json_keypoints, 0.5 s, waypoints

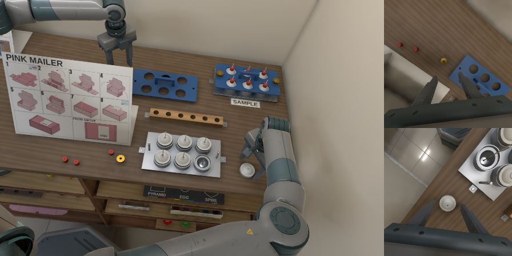R 711 -417 38, 0 0 -100, 50 87 0, 82. L 732 202 132, 0 0 -100, 97 -26 0, 67. Base. Camera 171 -388 950, 50 22 -84, 55 -83 12
{"right": {"points": [710.4, -416.6, 157.6, 685.1, -460.7, 37.6, 736.0, -372.8, 37.6]}, "left": {"points": [732.2, 201.9, 251.7, 774.0, 190.8, 131.6, 690.2, 213.5, 131.8]}, "base": [0.0, 0.0, 0.000]}

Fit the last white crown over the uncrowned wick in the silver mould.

{"right": {"points": [709.6, -417.8, 137.4, 684.4, -461.0, 17.0, 735.6, -373.3, 17.7]}, "left": {"points": [732.3, 202.1, 252.6, 774.1, 191.0, 132.6, 690.4, 213.7, 132.7]}, "base": [0.1, 0.0, 0.000]}
